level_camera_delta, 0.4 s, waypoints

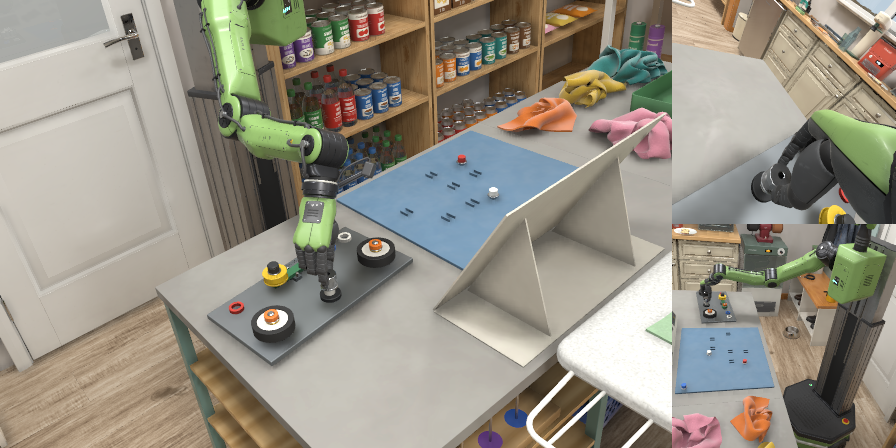R -98 693 917, 0 100 0, -31 0 -95, 15, tips 10 25 125, 17 65 126, 7 45 70, -10 41 63. Base. Camera 760, -6 54 84, 99 12 0

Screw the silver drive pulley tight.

R500500500500500500506t503496499i499504499m500500499r500500500 B500500500
